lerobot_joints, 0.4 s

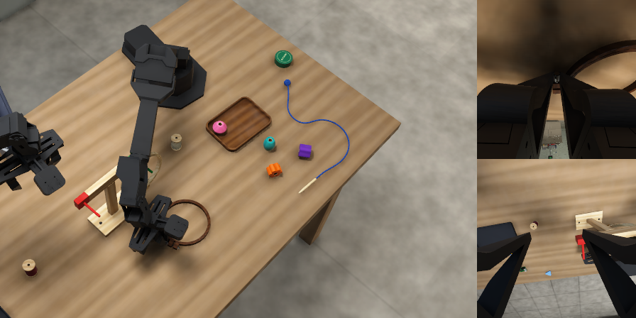R joints 60 27 39 3 114 59, 281 -66 289, -4 2 -100, -3 100 2, 66. L joints 47 41 72 -24 69 81, 470 140 15, 28 25 -93, -43 89 11, 7. Camera 1015 -270 1522, -35 40 -85, 64 76 10
{"right_j1.pos": 60.1, "right_j2.pos": 26.5, "right_j3.pos": 39.3, "right_j4.pos": 3.1, "right_j5.pos": 114.2, "right_j6.pos": 59.4, "right_grip.pos": 100, "left_j1.pos": 47.2, "left_j2.pos": 40.6, "left_j3.pos": 71.6, "left_j4.pos": -23.8, "left_j5.pos": 68.9, "left_j6.pos": 80.7, "left_grip.pos": 10}

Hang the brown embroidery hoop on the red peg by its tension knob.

{"right_j1.pos": 60.1, "right_j2.pos": 26.5, "right_j3.pos": 39.3, "right_j4.pos": 3.1, "right_j5.pos": 114.2, "right_j6.pos": 59.4, "right_grip.pos": 100, "left_j1.pos": 46.8, "left_j2.pos": 40.4, "left_j3.pos": 71.1, "left_j4.pos": -22.3, "left_j5.pos": 69.4, "left_j6.pos": 77.9, "left_grip.pos": 3}
